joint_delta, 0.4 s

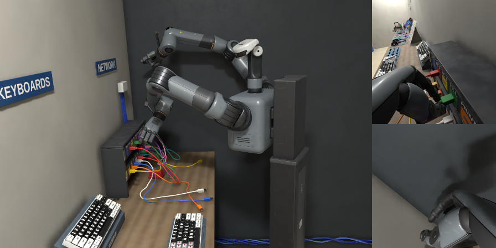R joints 138 42 -107 62 -93 73 -29, 704 -30 559, 84 35 -42, 26 -93 -27, 9, tips 26 28 124, 25 64 125, 6 44 75, -13 40 67. L joints 117 56 -117 99 -90 99 1, 532 239 200, 43 23 -87, 47 -88 0, 0, tips 24 -33 124, 24 -55 123, 6 -43 75, -13 -40 67. Torso joints 605. Base. Camera -503 1408 674, 54 -81 -25, -84 -54 -5

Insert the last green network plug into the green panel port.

R500500500500500500500501t499500500m500500500r500500500 L500500500498499499500515t502509499i501489500r500500500 B500500500
